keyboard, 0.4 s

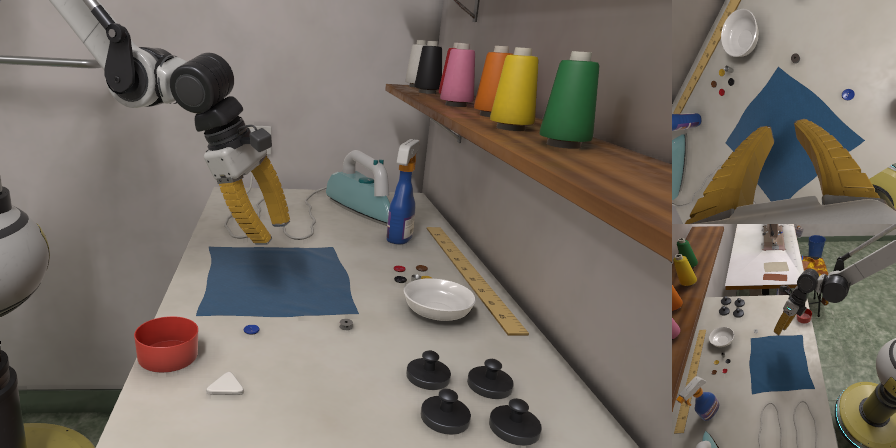R -89 315 859, 39 91 13, -47 32 -83, 34. Camera 437, 2 33 94, 100 -6 0

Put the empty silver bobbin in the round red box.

> d71 f32 s54 k15 q6 l8 x1
